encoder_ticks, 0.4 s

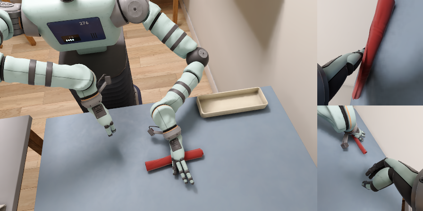R joints 122 31 -100 105 -136 68 -106, 499 78 81, 0 0 -100, 93 36 0, 16, tips 13 25 104, 18 53 105, 3 54 106. L joints 48 56 -41 100 28 -82 73, 639 327 -14, 30 43 -85, -95 3 -31, 26, tips 49 -86 64, 23 -121 81, 4 -128 86. Torso joints 157. Base. Camera 875 204 766, -54 7 -84, 16 99 -2
3437,2402,905,3244,504,2825,847,16,13,25,104,18,53,105,3,54,106,2595,2682,1576,3185,2369,1117,2875,26,49,-86,64,23,-121,81,4,-128,86,157,0,0,2048

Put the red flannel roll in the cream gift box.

3439,2403,906,3247,503,2826,848,16,13,25,104,18,53,105,4,53,105,2615,2690,1594,3199,2403,1086,2856,25,47,-87,63,23,-121,81,4,-129,86,157,0,0,2048
